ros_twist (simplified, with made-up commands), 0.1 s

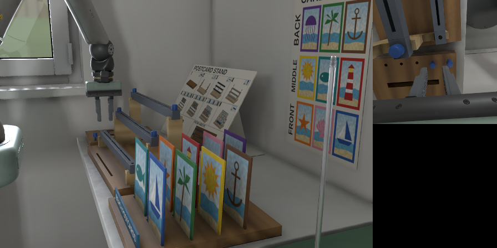R 391 230 105, -1 0 -100, -100 -1 1, 26. Base. Camera 226 -974 348, 35 91 -22, 93 -35 0

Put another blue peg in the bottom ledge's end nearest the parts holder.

twist: {linear: {x: 0.009, y: 0.012, z: -0.075}, angular: {x: 0.02, y: 0.00, z: -0.04}}
gripper: {position: 0.026}
cmd_vel: {linear: {x: 0.000, y: 0.000}, angular: {z: 0.00}}
